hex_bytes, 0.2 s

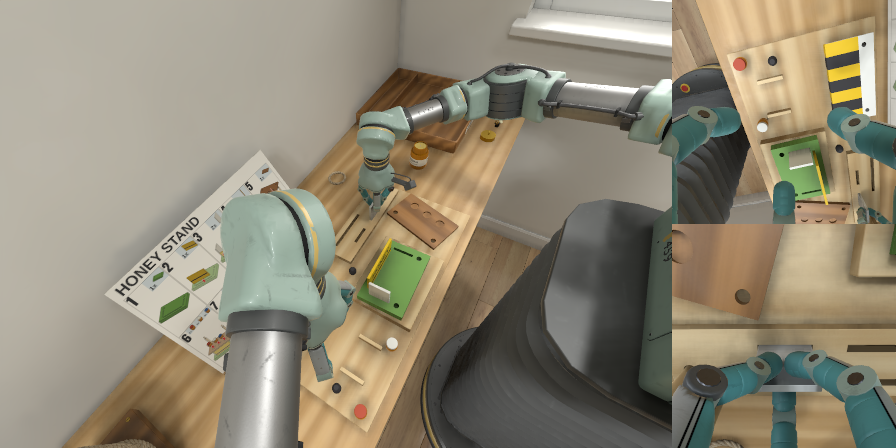R 46 657 549, 0 100 0, -89 0 -46, 7, tips 0 -10 147, 9 4 147, -12 7 148. L -68 438 135, 0 100 0, -96 0 27, 70, tips 0 43 147, 37 -21 147, -37 -21 147. Base. Camera 728, -8 80 59, 100 10 0

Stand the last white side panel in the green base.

800800800800800800FFF8008897AC7527A37868BC7A077980080080080080080081C800800800800800800800800800800800800
